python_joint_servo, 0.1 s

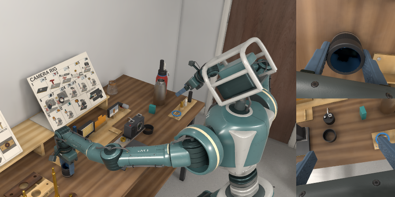R joints 110 66 -95 132 72 -69 -125, 455 -202 285, 62 18 -76, 27 -96 0, 108. L joints 70 38 -68 36 74 -83 -88, 584 448 34, -1 0 -100, 99 10 -1, 53. Torso joints 335. Base. Camera -404 970 1120, 58 -62 -53, -70 -71 5
right.servo_j([1.915, 1.154, -1.666, 2.300, 1.264, -1.200, -2.182])
right.gripper.move(0.108)
left.servo_j([1.215, 0.669, -1.190, 0.627, 1.285, -1.441, -1.543])
left.gripper.move(0.053)
torso.move(0.335)
base.move(0.000, 0.000, 0.000)

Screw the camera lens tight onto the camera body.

left.servo_j([1.218, 0.674, -1.189, 0.637, 1.284, -1.448, -1.538])
left.gripper.move(0.036)
